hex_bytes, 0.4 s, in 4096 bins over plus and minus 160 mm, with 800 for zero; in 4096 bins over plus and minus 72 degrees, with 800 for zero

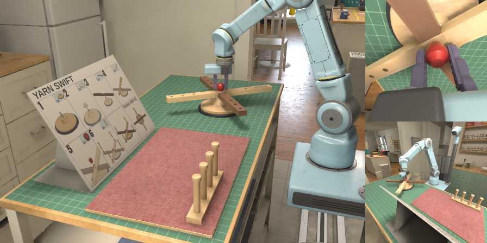R 155 452 1381, 0 100 0, -100 0 7, 29. Base. Camera 551, -1 40 92, 100 2 0

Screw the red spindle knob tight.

87A829801803806CBABED800800800
